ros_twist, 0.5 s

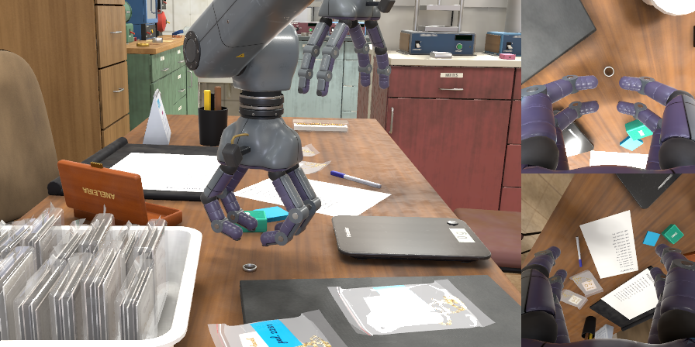R 666 114 974, 0 0 -100, 0 100 0, 151, tips 22 -87 176, 22 87 176, -22 87 176, -22 -87 176. L 539 443 787, 0 0 -100, 94 34 0, 29, tips 22 24 156, 22 -24 156, -22 -24 156, -22 24 156. Camera -62 1002 1101, 71 -66 -26, -68 -73 2

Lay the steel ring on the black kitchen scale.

right_twist: {linear: {x: 0.000, y: 0.000, z: 0.000}, angular: {x: 0.00, y: 0.00, z: 0.00}}
right_gripper: {position: 0.151}
right_thumb: {thumb_x: 0.000, thumb_y: 0.000, thumb_z: 0.000}
right_index: {index_x: 0.000, index_y: 0.000, index_z: 0.000}
right_middle: {middle_x: 0.000, middle_y: 0.000, middle_z: 0.000}
right_ring: {ring_x: 0.000, ring_y: 0.000, ring_z: 0.000}
left_twist: {linear: {x: 0.002, y: 0.003, z: -0.069}, angular: {x: 0.00, y: 0.00, z: 0.00}}
left_gripper: {position: 0.029}
left_thumb: {thumb_x: 0.000, thumb_y: 0.000, thumb_z: 0.000}
left_index: {index_x: 0.000, index_y: 0.000, index_z: 0.000}
left_middle: {middle_x: 0.000, middle_y: 0.000, middle_z: 0.000}
left_ring: {ring_x: 0.000, ring_y: 0.000, ring_z: 0.000}
